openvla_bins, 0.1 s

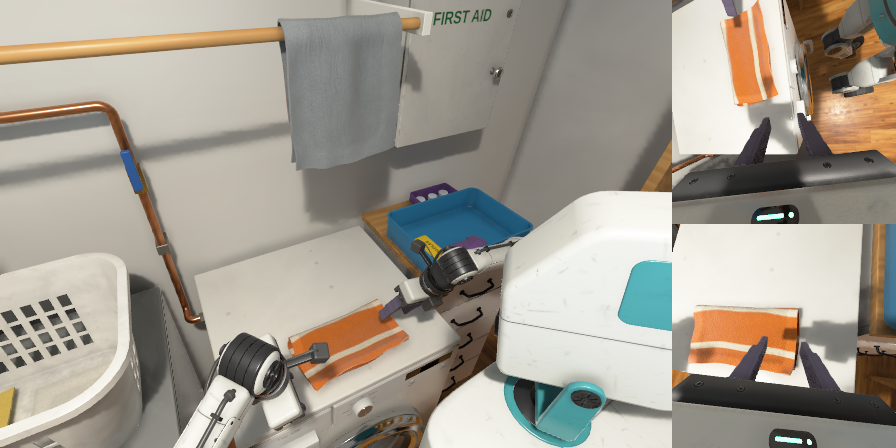R 151 222 911, -36 54 76, 87 -9 48, 60. L -82 317 669, 11 54 83, 44 73 -53, 50. Base. Camera 808, 1 -80 -60

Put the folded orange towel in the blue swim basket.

127 131 134 128 128 128 120 128 128 128 128 128 128 100 128 128 128
